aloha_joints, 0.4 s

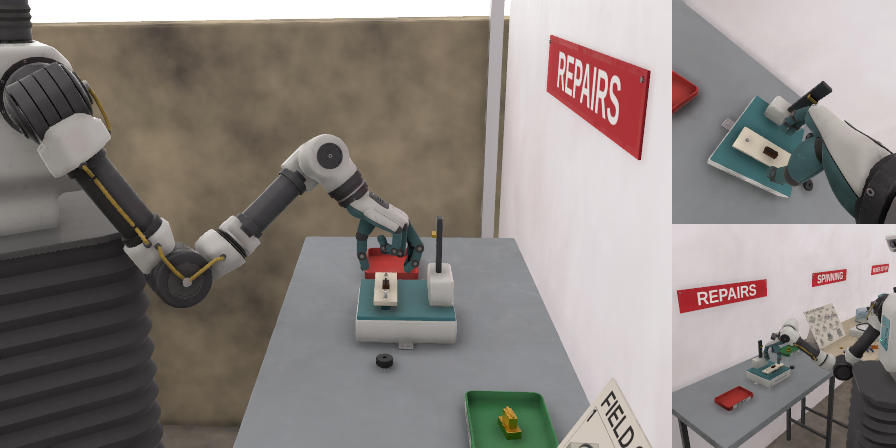R joints 25 6 103 -13 -95 28, 523 -318 114, 1 0 -100, 83 -56 0, 60, tips 15 9 124, 24 84 126, 6 84 125, -10 40 66, -22 39 59. Torso joints 352. Base. Camera -153 -1356 591, 46 83 -31, 87 -49 -2
[0.443, 0.111, 1.805, -0.232, -1.653, 0.494, 0.62, 0.015, 0.009, 0.124, 0.024, 0.084, 0.126, 0.006, 0.084, 0.125, -0.010, 0.040, 0.066, -0.022, 0.039, 0.059, 0.352, 0.000, 0.000, 0.000]

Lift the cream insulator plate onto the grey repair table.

[0.413, 0.106, 1.784, -0.241, -1.607, 0.504, 0.52, 0.015, 0.014, 0.124, 0.024, 0.080, 0.126, 0.006, 0.079, 0.126, -0.010, 0.040, 0.065, -0.022, 0.039, 0.059, 0.352, 0.000, 0.000, 0.000]
